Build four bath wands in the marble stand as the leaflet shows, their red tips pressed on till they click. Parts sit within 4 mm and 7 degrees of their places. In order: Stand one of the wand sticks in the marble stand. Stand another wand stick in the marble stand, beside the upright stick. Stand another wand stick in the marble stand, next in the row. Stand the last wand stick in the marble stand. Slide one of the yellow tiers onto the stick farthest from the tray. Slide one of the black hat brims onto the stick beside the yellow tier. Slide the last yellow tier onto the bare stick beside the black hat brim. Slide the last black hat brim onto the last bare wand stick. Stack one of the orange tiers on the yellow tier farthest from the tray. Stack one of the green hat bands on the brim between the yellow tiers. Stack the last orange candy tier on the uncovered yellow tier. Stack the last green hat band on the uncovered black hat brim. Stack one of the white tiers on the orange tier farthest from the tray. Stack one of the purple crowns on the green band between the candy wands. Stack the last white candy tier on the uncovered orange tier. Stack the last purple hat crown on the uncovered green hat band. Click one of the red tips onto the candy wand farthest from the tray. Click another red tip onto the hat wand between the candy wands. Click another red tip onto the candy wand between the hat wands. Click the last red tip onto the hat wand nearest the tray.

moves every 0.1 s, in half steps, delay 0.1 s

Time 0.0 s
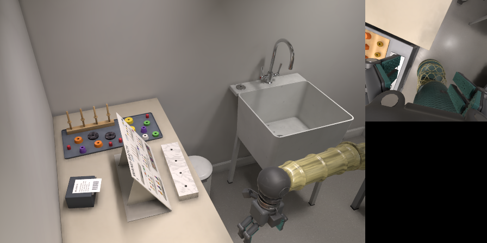C538 R565729399500600500588500547112e670696452

hold
R500498500
R500492500e500492500
R500486500e500484500
R500478497e500478500
R500472497e500472500
R500466500e500464500
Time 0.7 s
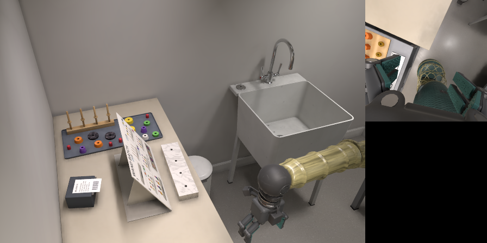C538 R565725399500600500588500547112e670691452

R500460500e500460500
R500454500e500458500
R500448500e500456497
R500450500e500456497
R501458499e500458500
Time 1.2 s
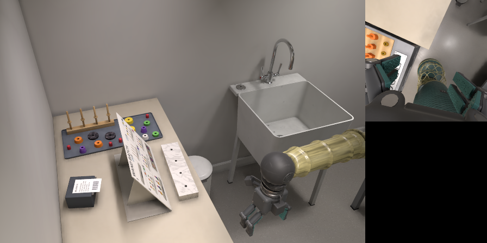C538 R565712399500600500588500547112e670680451

R500460500e500458500
R500458500e500458500
R499458499e500458500
R499458499e500458500
R500458500e500458500
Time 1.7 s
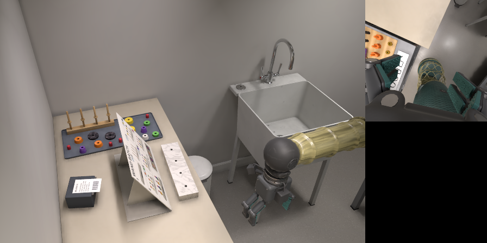C538 R565701399500600500588500547112e670668451

R500460500e500460500
R500462500e500462500
R500462500e500462500
R500462500e500462500
R501462499e500462500
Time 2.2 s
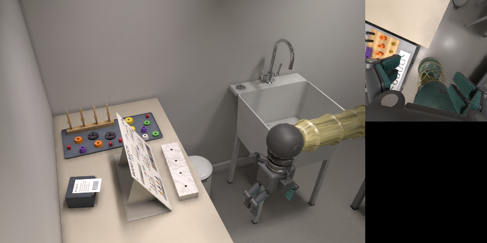C538 R565690399500600500588500547112e670657451

R501462499e500462500
R500460500e500462500
R500460500e500462500
R499462499e500462500
R499462499e500462500
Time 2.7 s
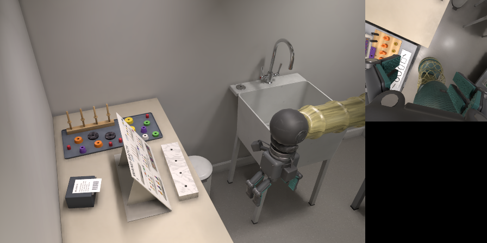C538 R565679399500600500588500547112e670646451

R500462500e500462500
R500462500e500462500
R500464500e500462500
R500462500e500462500
R500462500e500462500
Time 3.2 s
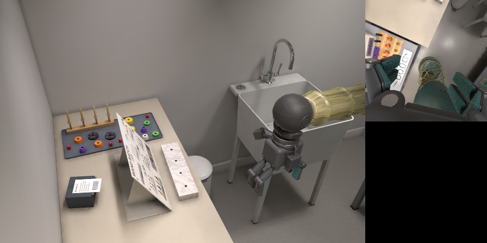C538 R565668399500600500588500547112e670636451

R500462500e500462500
R501462499e500462500
R500462497e500462500
R499462499e500462500
R500462500e500462500
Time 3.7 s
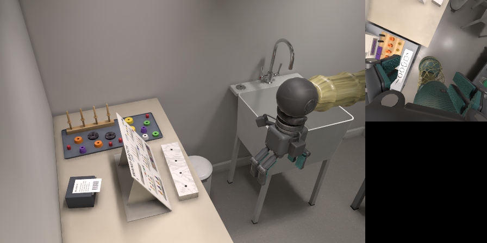C538 R565658399500600500588500547112e670625451

R500462500e500462500
R500462500e500462500
R500462500e500462500
R500464500e499462501
R500462500e499460501
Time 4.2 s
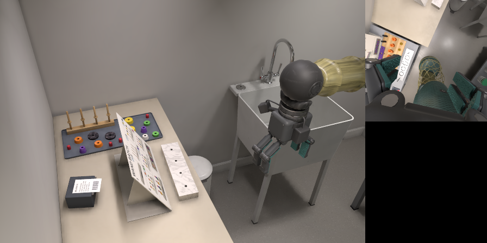C538 R565647399500600500588500547112e670615451

R500464500e500460503
R500470497e500464503
R500478497e500474503
R500484500e500484500
Re501492499
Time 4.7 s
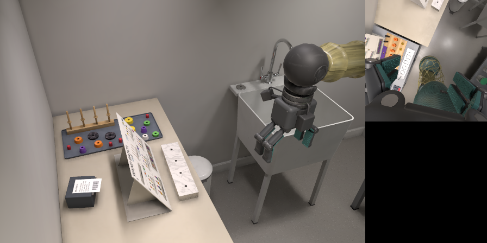C538 R565640399500600500588500547112e670606452

R500496500
hold
hold
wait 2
R497500500501502501500
R493502501501504504500
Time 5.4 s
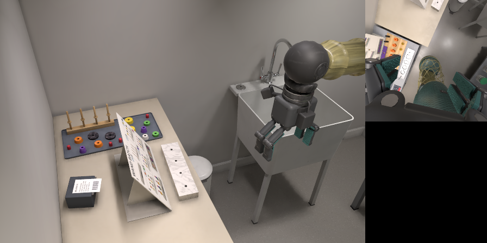C538 R565639399500600500588500547112e670606452

R489502503501506507500
R483504506503508508500
R476506507503510511500
R473506507503512514500e507490496
R468506510504514518500e511486494
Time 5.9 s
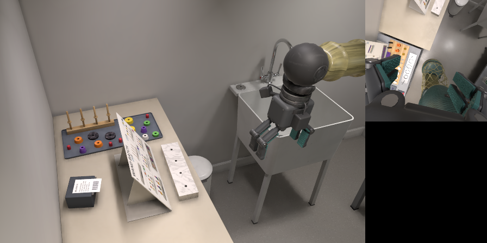C538 R560640400492600503592506540112e671605451

R466506512504516521500e511488494
R462506516506516523500e511490494
R458502517506516525500e513488493
R454502519505518530500e515486493
R451498519503518531500e517484494
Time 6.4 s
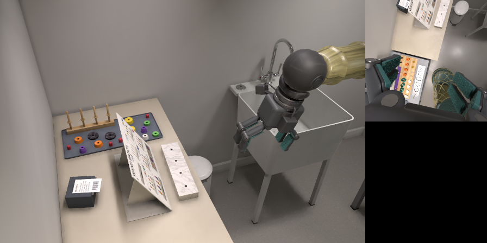C538 R550642404473596510594524526112e674601449

R451494522503516534500e517484491
R449490523503516537500e520484491
R451488522502514538500e520484491
R451482519500510540500e521480490
R452478517500508540500e523480488
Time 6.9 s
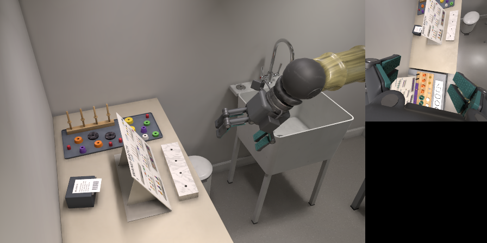C538 R536640411446582518584552513112e679597446

R456474516498506540500e523482488
R459472510496502541500e525480488
R465470505495498540500e525480488
R470470499495494537500e525480486
R477470495493490535500e528480486
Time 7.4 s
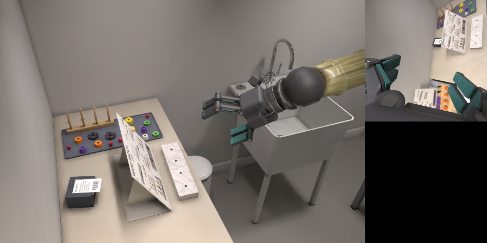C538 R524633414421558517560579509112e684591442

R484476493493486533500e530480487
R493484499496484530500e530478484
R503502511500480523500e532478481
R513526527509478514500e531476477
R523550537514478506500e527476476
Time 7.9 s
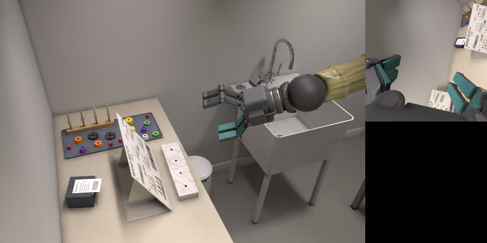C538 R522630415407536503536592514112e692585437

R536572543520476497500e522476471
R547594555524476487500e518472464
R557610567525480477500e509472459
R566616576527484473500e501470453
R582622585528486469500e497468449
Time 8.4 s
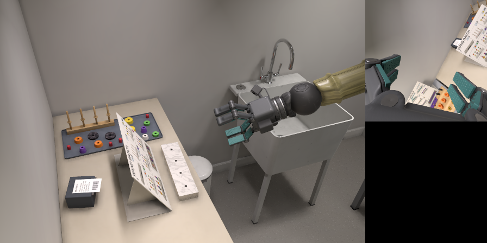C538 R534653430411545492539583540112e696580431

R591612587525488469500
R601600588522488466500
R614594586521490464500e491472446
R621582582519492463500e494476452
R628572578515494462500
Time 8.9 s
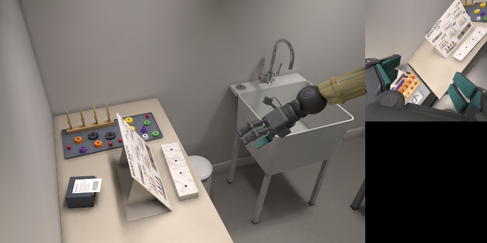C538 R562683454430571495554558561112e698574422

R634562575512494462500
R638550568511496463500
R639542561508498463500e494482458
R638532554507498465500
R635524548505500466500
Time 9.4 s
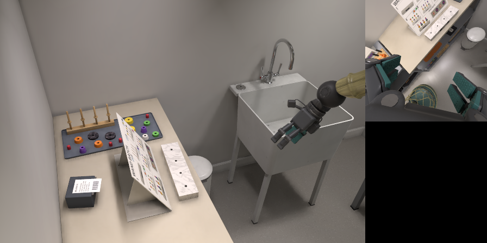C538 R601698473456590499565532568112e699570413

R629516540504502467500
R621510531503502472500
R613504527501502473500e495490473
R606502523500502475500e493492476
R595498517500502477500e493492476
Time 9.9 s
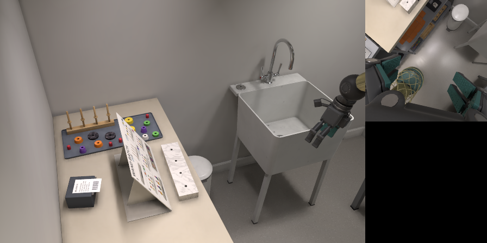C538 R636701482481598501572513568112e699567405

R582496510500502480500e491494477
R569494506500502483500e491494480
R559494505500502486500e493496485
R545494505500502489500e493496487
R531496503500502492500e493498490
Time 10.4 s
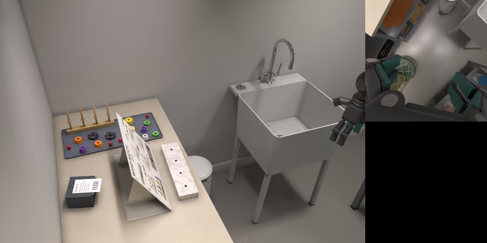C538 R657700485496600500575503566112e700566401

R518496501500502494500
R508498500
R501500499500500497500
hold
R497500500
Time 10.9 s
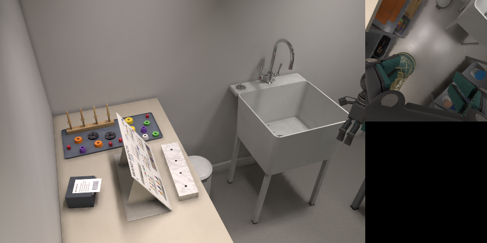C538 R661700485500600500576500566112e698565400

hold
hold
hold
B505500496
B515500487
B527499477
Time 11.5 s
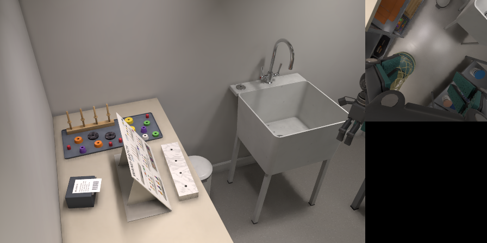C538 R662699486500600500576500565112e698565402

R499504507 B537499468
B546499463
R502500501 B553498456
B558497450
B561497449
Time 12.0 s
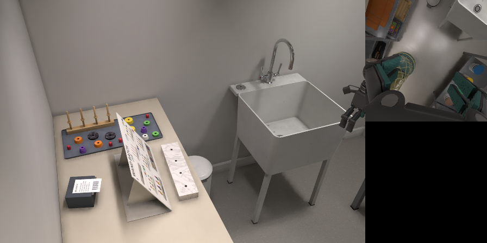C538 R676700509500600500585500553112e700565421

B562497450
B560497451
B555498455
B549498461
B540499467
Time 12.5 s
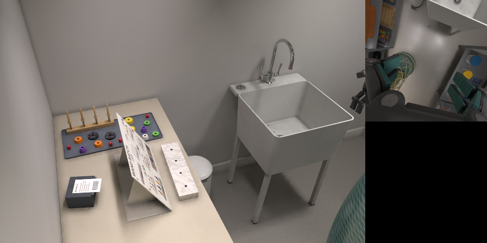C538 R698700535500600500593500537112e706565444

B530499476
B519499484
R497496497
B505500502
B510500506
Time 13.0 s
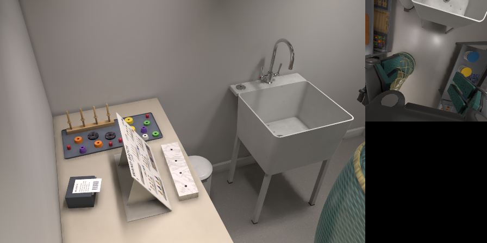C538 R707700544500600500595500531112e708566452

B516500509
R499506508 B523500513
B530500517
B537500520
B543501523
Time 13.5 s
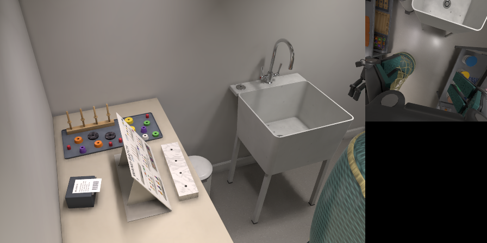C538 R699700558500600500594500535112e703566468

B548501527
B553501527
R497500501 B557501529
B561502532
B564502534
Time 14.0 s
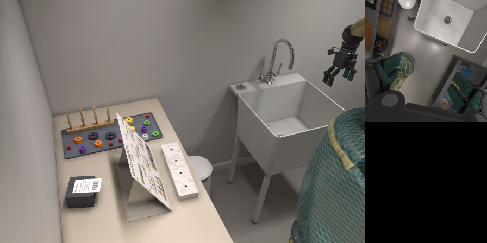C538 R677700590500600500590500544112e690565503

B566502533
B567502534
B568502535
B569502535
B568503535
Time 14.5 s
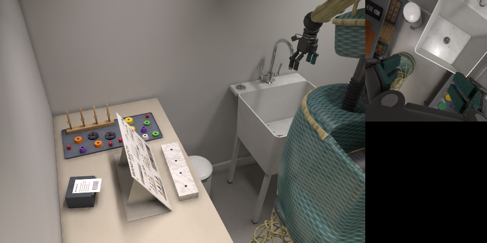C538 R644700628500600500583500556112e669565543

B567503535
B565502531
B561502529
B558502530
B554502527
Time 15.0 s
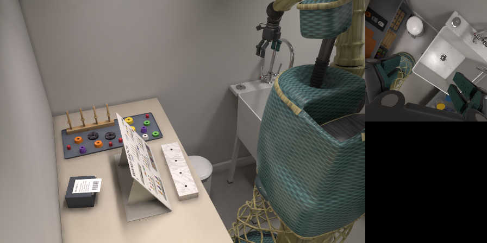C538 R608700660500600500575500566112e644566578

B549501524
B544501521
B539501520
B532501517
R502498499 B526501513
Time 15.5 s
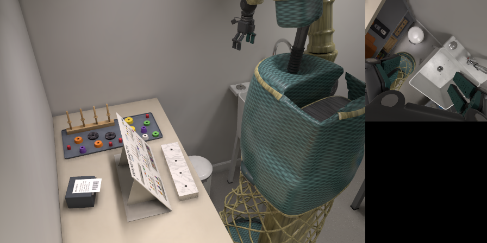C538 R581700679500600500569500573112e625566599

B519501509
B512500505
hold
hold
hold
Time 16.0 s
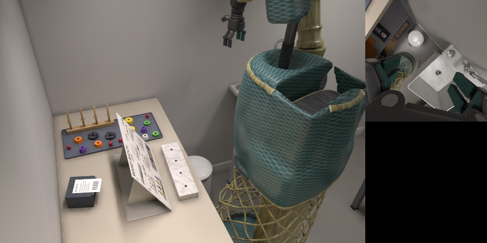C538 R573700685500600500567500574112e621566605

R499500498
hold
hold
hold
hold
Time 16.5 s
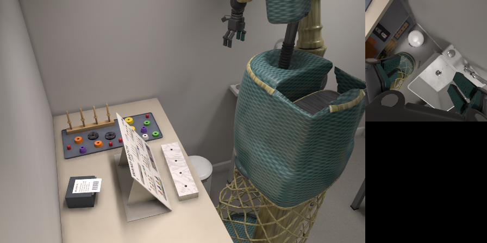C538 R573700684500600500567500574112e620566604

B500500504
B500500512
B500500522
R496500498 B500500532
B500500541
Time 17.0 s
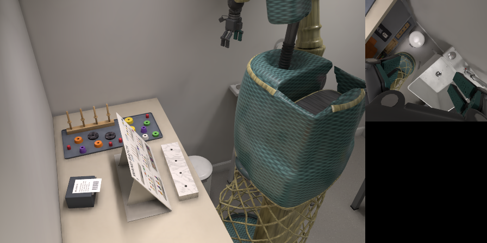C538 R565700682500600500563500577112e615566605

B500500548
R497500499 B500500555
B500500562
B500500569
B500500573
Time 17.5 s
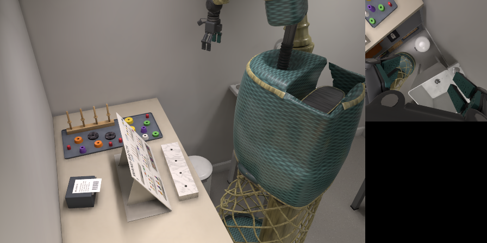C538 R533700670500600500546500589112e597566605

R498498496 B500500576
B500500578
B500500579
B500500580
B500500579
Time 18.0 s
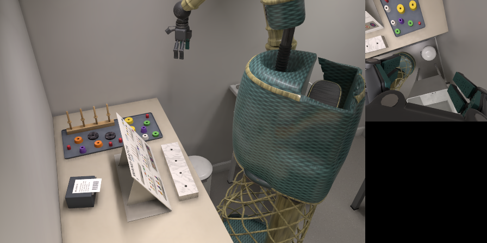C538 R492700642500600500518500598112e573566598

B500500576
B500500572
B500500567
B500500561
B500500555
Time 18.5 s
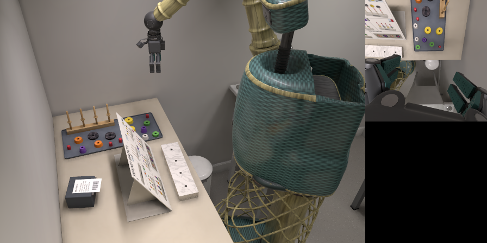C538 R464700606500600500490500599112e554566586

B500500548
R502500502 B500500539
B500500530
B500500521
B500500512
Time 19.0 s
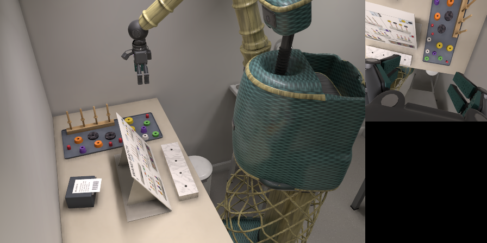C538 R453700583500600500475500597112e545566578

R501500503
hold
hold
hold
hold
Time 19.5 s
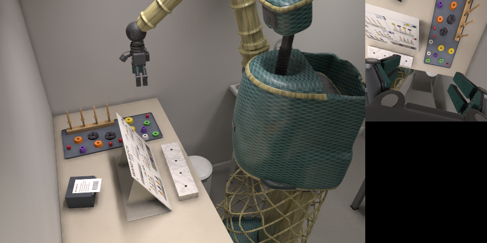C538 R452700581500600500473500596112e545566578

E499501
E484516
E456543
E422576
E396602
